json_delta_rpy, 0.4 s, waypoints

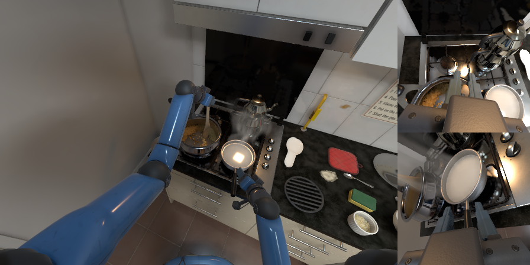R 463 -197 200, 82 8 -57, -32 -76 -56, 42. L 762 -57 366, 56 -47 -68, -64 -77 0, 14. Base. Head 0 50. Camera 108 0 911, 64 0 -77, 0 -100 0

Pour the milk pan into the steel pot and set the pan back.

{"right": {"position": {"x": -0.2, "y": 0.2, "z": 0.1}}, "left": {"position": {"x": 30.3, "y": 61.8, "z": 0.4}, "rotation": {"roll": 0.1, "pitch": -0.1, "yaw": 0.1}, "grip": 0.00}, "head": {"pan": 0.2, "tilt": -0.1}}
